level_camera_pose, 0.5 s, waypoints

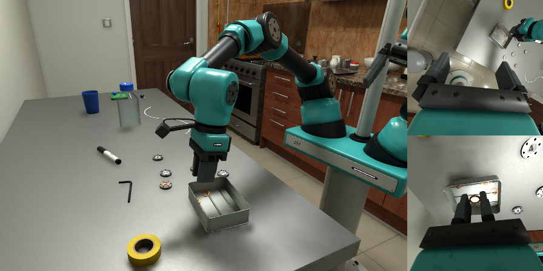R 2 313 521, -13 99 -12, -35 6 93, 21. L 334 104 446, -53 81 -23, -68 -26 68, 94. Camera 407, 0 39 92, 100 -1 0
R500578380487599488465506593021 L583526362447581477432474568094

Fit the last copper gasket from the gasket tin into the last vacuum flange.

R478579420474595480464509593019
